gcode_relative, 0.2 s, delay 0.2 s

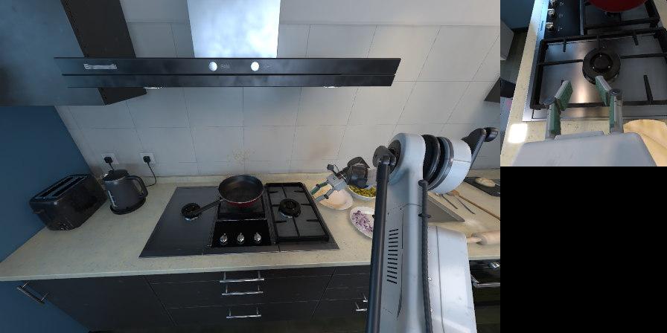R 730 -174 144, -6 74 -67, 100 9 2, 45. Base. Camera 70 196 726, 86 -3 -51, -4 -100 0

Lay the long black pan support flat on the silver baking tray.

G91 G1 X6.5 Y2.8 Z-19.3 A0.2 B-0.3 C-0.2 S44.6
